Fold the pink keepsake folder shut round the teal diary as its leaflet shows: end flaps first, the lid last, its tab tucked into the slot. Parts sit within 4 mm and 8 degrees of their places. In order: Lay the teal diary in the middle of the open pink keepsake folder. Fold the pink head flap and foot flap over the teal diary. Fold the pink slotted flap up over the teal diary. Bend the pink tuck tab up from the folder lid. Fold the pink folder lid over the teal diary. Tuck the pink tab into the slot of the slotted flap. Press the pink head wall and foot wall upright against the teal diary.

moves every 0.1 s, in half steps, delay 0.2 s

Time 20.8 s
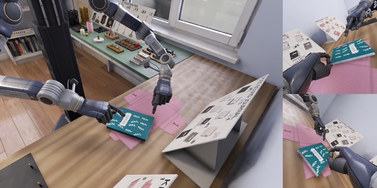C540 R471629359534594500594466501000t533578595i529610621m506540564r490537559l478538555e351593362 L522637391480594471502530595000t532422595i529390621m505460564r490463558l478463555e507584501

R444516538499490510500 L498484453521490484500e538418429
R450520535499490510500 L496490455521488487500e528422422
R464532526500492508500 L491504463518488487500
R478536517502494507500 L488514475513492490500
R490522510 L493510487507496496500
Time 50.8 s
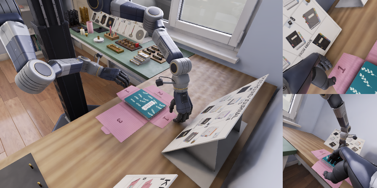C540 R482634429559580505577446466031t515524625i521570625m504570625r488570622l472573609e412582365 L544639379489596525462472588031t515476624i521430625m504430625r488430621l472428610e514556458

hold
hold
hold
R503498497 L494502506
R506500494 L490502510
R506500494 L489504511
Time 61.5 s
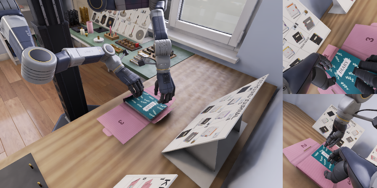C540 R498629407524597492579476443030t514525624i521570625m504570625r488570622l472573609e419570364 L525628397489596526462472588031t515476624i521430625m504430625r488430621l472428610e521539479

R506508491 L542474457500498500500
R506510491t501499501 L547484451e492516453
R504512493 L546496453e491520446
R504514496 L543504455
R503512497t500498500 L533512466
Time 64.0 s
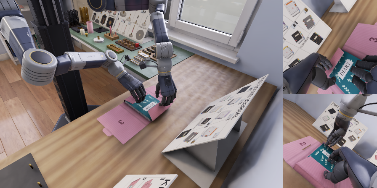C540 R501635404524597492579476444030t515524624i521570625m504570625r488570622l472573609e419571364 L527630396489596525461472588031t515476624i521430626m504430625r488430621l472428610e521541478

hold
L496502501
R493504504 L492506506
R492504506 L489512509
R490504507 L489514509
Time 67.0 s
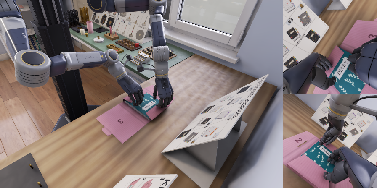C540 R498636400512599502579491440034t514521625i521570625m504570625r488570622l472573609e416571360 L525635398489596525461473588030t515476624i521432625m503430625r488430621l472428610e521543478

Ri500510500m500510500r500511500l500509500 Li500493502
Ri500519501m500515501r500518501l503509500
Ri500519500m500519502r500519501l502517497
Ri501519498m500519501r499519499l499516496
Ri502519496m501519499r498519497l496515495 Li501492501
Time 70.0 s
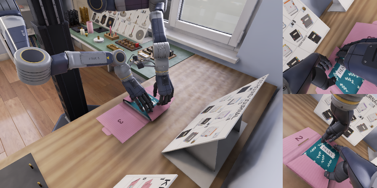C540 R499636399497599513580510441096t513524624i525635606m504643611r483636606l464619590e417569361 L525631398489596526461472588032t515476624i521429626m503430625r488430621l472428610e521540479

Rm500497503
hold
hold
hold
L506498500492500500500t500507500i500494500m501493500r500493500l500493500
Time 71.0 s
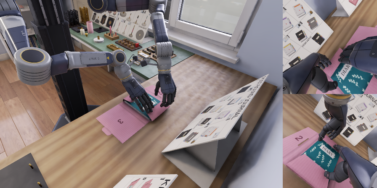C540 R499637399497599513580510441096t513524624i525635606m504642613r483636606l464619590e417569361 L529631398487598512461484591060t515490624i521415626m504415625r488415622l472411609e521543486

L528512505469496503500
L526514505473496502500
L518518504482496502500e488548521
L510518501
L501520501
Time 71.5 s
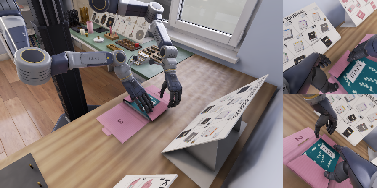C540 R499637399497599513580510441096t513524624i525635606m504642613r483636606l464619590e417569361 L536634398484598486459506591065t515493624i521413626m504414625r488413621l473411609e519558501

L497520500500500500500
L496520501
L496518501
hold
hold
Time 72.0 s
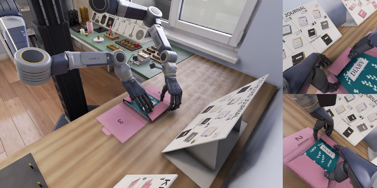C540 R499637399497599513580510441096t513524624i525635606m504641613r483636606l464619590e417569361 L537640398483597482458509590065t515493624i521413626m504414625r488413621l473411609e517564502

L497508500t499499501
hold
L496508501t498499501
L496510501496500499500t498499500
L496512504493500496500
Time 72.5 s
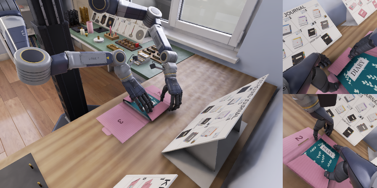C540 R499636399497599513580510441096t513524624i525635606m504641613r483636606l464619590e417569361 L538640399483597483458509590065t516493625i521413626m504414625r488413621l473411609e517564501

Lt497498500
hold
L494514500497500500500t496499500
hold
Lt496499500i500508500
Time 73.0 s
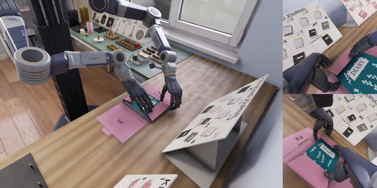C540 R499636399497599513580510441096t513524624i525635606m504641613r483636606l464619590e417569361 L538640399484597481458511590064t517493625i521413626m504414625r488413621l473411609e517565503

Li501513501
Li502509502
Li502509502
L496514501i503509501
Li502510501
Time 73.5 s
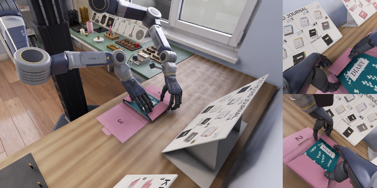C540 R499637399497599513580510441096t513524624i525635606m504641613r483636606l464619590e417569361 L538640399484597480457511590061t516494624i522421627m504414625r488413621l473411609e517565503

Li501513500
Li499514499
hold
Li499509499
hold
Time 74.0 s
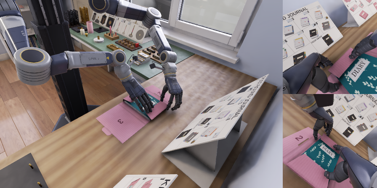C540 R499637399497599513580510441096t513524624i525635606m504640614r483636606l464619590e417569361 L538640398484597480457512590059t517495624i525428629m504414625r488413621l473411609e517566503

hold
hold
hold
L493514507497500497500t499494500i496517496m500505500r500505500l500504500
L490514510t499487500m500512500r500512500l500511500
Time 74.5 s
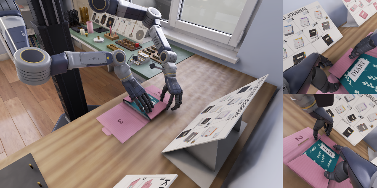C540 R499637399497599513580510441096t513524624i525635606m504640614r483636606l464619590e417569361 L538640398484597480457511590058t516495624i525430629m504414625r488413621l473411609e517566502

Rm500504496 L490514513497502497500i497515497m500512500r500512500l500511500
Rm499507494 L490514513494502497500t499487500i499511497m500511500r500511500l500510500
L492514511494500497500t499488500m500505500r500505500l500504500
Rm500501500 L490516510t498488500m500503500r500503500l500504500
Rm500497502 L490516510497500497500t499492499i498517496r500506500l500507500
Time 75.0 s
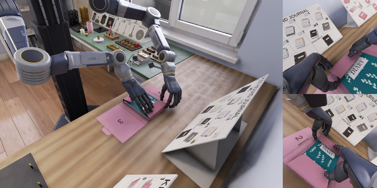C540 R499637399497599513580510441096t513524624i525635606m504645610r483636606l464619590e417569361 L537640400485596478457514589043t517489625i522434628m504428625r488428622l473425609e516566505

Lt500478496i498525492m500504498r500513500l500515500
Rm500498501 Lt501471493i498530490m500506498
Lt500485497i498521493m500503499
Lt498509503i500485502m500497502r500490500l500489500
R497498500m501498502 L497498500500500500500t497512504i498474501r500487500l499488500
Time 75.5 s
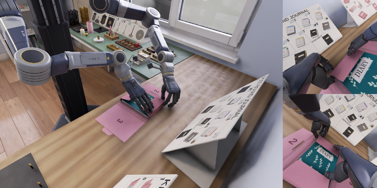C540 R499637399497599513580510441096t513524624i525635606m504643611r483636606l464619590e417569361 L537641401486596477457516589010t517467621i523451624m504434623r488441622l472440610e515567507

Rm501497504 L497498500t497514504i498474499r500490500l500490499
Rm501495505 Lt497513503i499491500r500497500
Rm500493506 Lt497513502i500502500
Rm500493505 Lt497513502i501505501
Rm499493504
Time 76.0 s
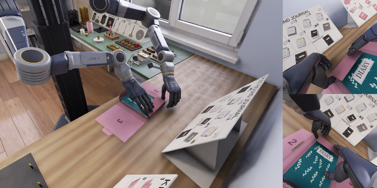C540 R499636399497599513580510441096t513524624i525635606m505644612r483636606l464619590e417569361 L537640401486596476457516589030t516472624i520425624m504430625r488429622l472428609e515567507

Rm499496501 Lt497512501
Rm499499499 Lt497512501
Rm499502498 L493510504t497512501
R497502503m499504497 L489516509
Rm500504498 L487522513500502500500t498512501
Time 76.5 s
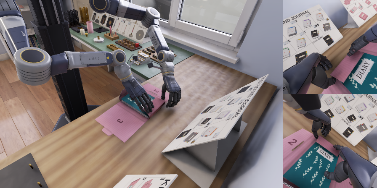C540 R499636399497599513580510441096t513524624i525635606m504641612r483636606l464619590e417569361 L537640401487596476457516589030t515475625i521430625m504430625r488429622l472427609e515566507

Rm500500501 L487522513
Rm501497504 L489522511t498516501
Rm502494506r501499501 L489520509t498519501
Rm502492508 L489520509t498521502
Rm502490508 Lt498523502
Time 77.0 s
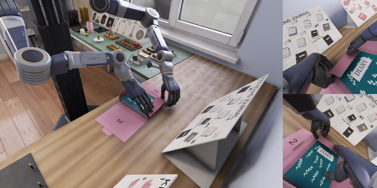C540 R499637399497599513580510441096t513524624i525635606m504645610r483636606l464619590e418569361 L536640402487596475457517589025t515470623i521430625m504430625r488429622l472427609e514568509

Rm501493504 Lt498524502
Rm501502497r500501499 Lt498525502
Rm499506493 Lt498527502
Rm498506493 Lt498528503
Rm498504494 Lt498529502
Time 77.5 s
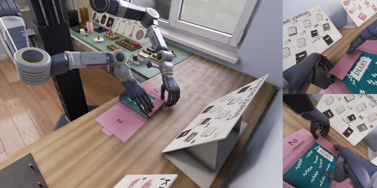C540 R499637399497599513580510441096t513524624i525635606m505642613r484636606l464619590e417569361 L536641402487596475457517589025t515470622i521430625m504430625r488429622l472427609e514568509

Rm498501498 Lt498529502
Rm500498503r499498502 Lt498529501
Rm501496505 Lt497527501
Rr498497503 Lt497528501
R500492500m501496504r498497503 L493518504
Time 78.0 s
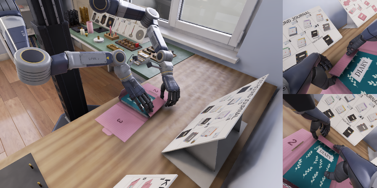C540 R499637399497599513580510441096t513524624i525635606m503645608r484637606l464619590e418569361 L536640402487596475457517589030t516475624i521430625m504430625r488429622l472427609e514567509

R499480501m502495506 L496514499
R499464501m502494506r500500499 L499506501
R496454501r501502498 L500498508t496520499
R493450504m499501499 L503478514t495514499
R489452509m499504497e503474491 L504456513t496505499e504470515
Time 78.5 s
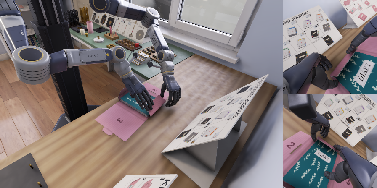C540 R499631399497599513580510441096t513524624i525635606m506639616r482634608l464619590e418567360 L537639402486596476457516589044t516489626i521430625m504430625r488429622l472427609e515567508

R490466507m499504496 L502458507t500486500e506470508
R493486502r501500500 L496480501t502479500e503488500
Lt503482499e500502497
Lt502490499
R499500501 Lt501495499
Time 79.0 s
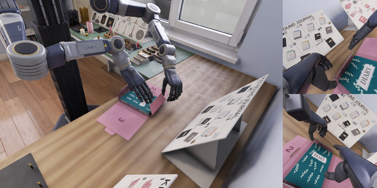C540 R497623401497599513580510441096t513524624i525635606m505642612r484636606l464619590e418562358 L538632404486596476457516589038t514483625i521430625m504430625r488429622l472427609e515562511

Lt501497500
Lt501497500
hold
L497498497t501498500
hold
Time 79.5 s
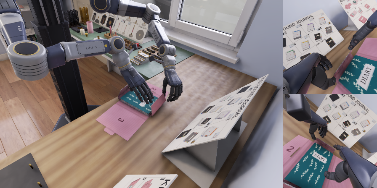C540 R498623401497599513580510441096t513524624i525635606m505642612r484636606l464619590e418562358 L538633404486596476457516589032t515477624i521430625m504430625r488429622l472427609e515562511

hold
hold
hold
R493496504496498496500t501487501i497464518m499458514r503458515l505483513 L494488497508500497500
R487494510491498492500t502470500i496465519r503471514l508481514 L491480494517502497500t501500500
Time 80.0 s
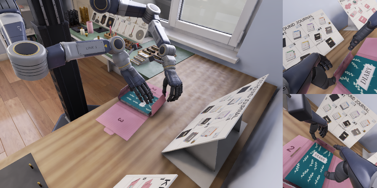C540 R498623401497599513580510441096t513524624i525635606m505642612r484636606l464619590e418562358 L538633403486596476457516589031t515475624i521430625m504430625r488429622l472427609e515562511

R485494510490498490500t502467499i497484510m500475507r502484507l506490507 L489478495521504498500
R485494510490498490500t497478497i499498502r501501501l503498501 L489480495523504500500t500501500
R486494512489498492500t502490498l501502499 L487482493521502498500
R485494513489498492500t501496499 L487484493521502498500
R485494513489496492500 L486486492521504498500
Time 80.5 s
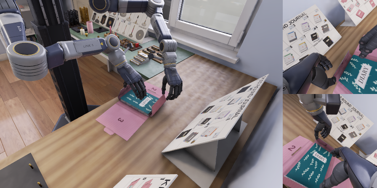C540 R495622403504600505582500442096t513490623i521607624m504606625r487608621l472604602e417562358 L536628403487599492460502591031t516476624i521430625m504430625r488429622l472427609e519551504

R485496513490496490500 L483488489523502497500
R486496512490498490500 L479492488523502497500
R486494512489498492500e509496506 L477494489521502498500
R486494512489498492500e510490504 L477496489521502498500
R486494512490498490500e507496504 L480496489521502498500
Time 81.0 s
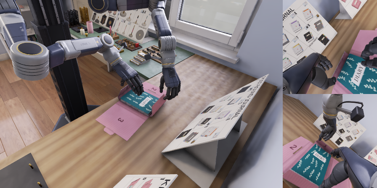C540 R492621405512599495582487445096t515487623i521606624m504606625r487607621l472605602e418563359 L532626401489599513461484591031t515476624i521430625m504430625r488429622l472427609e521542492

R490496507494498494500 L487496493
hold
hold
L497498500500500500500
hold
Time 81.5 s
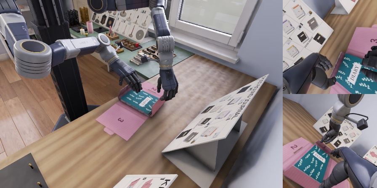C540 R490620407517598489582480447096t515487623i521606624m504606625r487607621l472605602e420562360 L529625399490597524462474589031t515476624i521430625m504430625r488429622l472427609e521538483

R496500501
R493504510500498497500 L500492494491508497500
R490508519500494494500 L504486487482518496500e502512524
R490514521498492493500 L505486483476522496500e502522527
R492518520498494493500 L508490480475524498500e502534524
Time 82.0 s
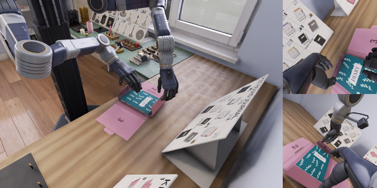C540 R490620408518598489583479448096t515487623i521606624m504606625r487607621l472605602e420562360 L529624399491597522464476590031t515476624i521430625m504430625r488429622l472427609e521539484

R496520518498494493500e501512504 L508496477476524499500e499548524
R499520518498494493500 L511500477476522499500
R500522517500494494500 L508506480476522499500
R500522514500494494500 L507508484476522499500
R503520511498494493500 L505514486476522502500
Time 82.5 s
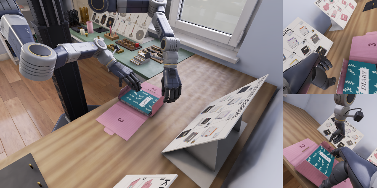C540 R489626414525596489584473454096t515487623i521606624m504606625r487607621l472605602e421565362 L532623392496600499486500599031t515476624i521430625m504430625r488429622l472427609e521548491

R503520511500494494500 L504518487475522503500
R503518511500494494500 L500522492476522505500
R502516510500494494500 L499526496477522503500
R500516508501494493500 L497530497476522505500
R502514507500494492500 L494530500477522506500
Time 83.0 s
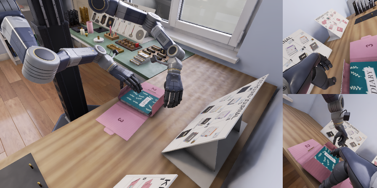C540 R491631417531595490585468459096t515487623i521606624m504606625r487607621l472605602e421569364 L534628388490597478506523597031t515476624i521430625m504430625r488429622l472427609e516570495

R503510506498494493500 L493528504479522507500
R506508503500494494500e501496499 L490526507479520507500
R508506497 L487520510486512506500
R511502494 L485512510496504501500
R510500493 L483504512e497502514
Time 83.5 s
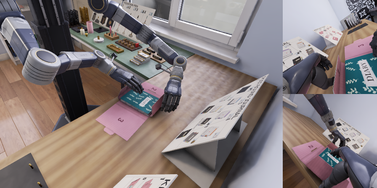C540 R493635418536593492586463463096t515487623i521606624m504606625r487607621l472605602e420571365 L532636388478590462522543588031t515476624i521430625m504430625r488429622l472427609e509585491

R508500491 L480498512e499500518
R510498490 L480496512e496502518
R510498490 L480498512e495504517
R508500491t500503501 L480500512t503503501
R507500493 L482502510
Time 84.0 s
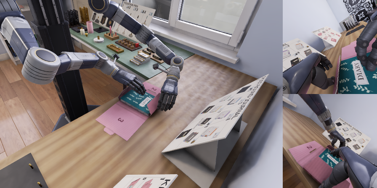C540 R496635417536593493586464463096t515485622i521606624m504606625r487607621l472605602e421571365 L529636390478590461522543587029t513474624i521430625m504430625r488429622l472427609e507587495

R506500494t499505502 L485502507t504504501
R504500496 L487502507t504505501
Rt499506502 Lt505505501
Rt499507502 L492500503t506506501
Rt498508503 Lt507507501
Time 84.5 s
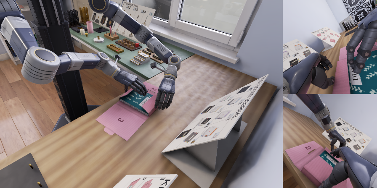C540 R498635415536593493586464463096t516484622i521606624m504606625r487607621l472605602e421570364 L526636393478590461522543587029t512474624i521430625m504430625r488429622l472427609e506588498

Rt498509503 Lt508507501
R500498497 L494502500t509506501
R504498496500504497500t498510503 L496502496500504500500t509506501
R508498491500508497500t498511503 L496502490501508501500t510506501
R514498488499512499500 L495504482501512501500
R520498486499516499500t499514504 L497504475500516500500
